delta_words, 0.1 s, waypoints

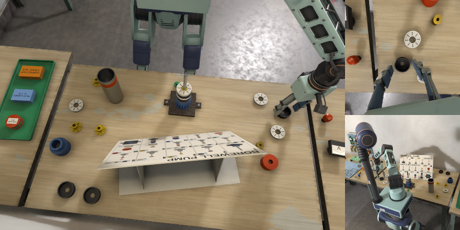R 429 741 351, -1 100 0, -98 -1 -20, 65. Base. Camera 784, 1 92 40, 100 -1 0

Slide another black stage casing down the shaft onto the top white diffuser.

R right 1 down 10 away 1 tipaway 0 B500499500
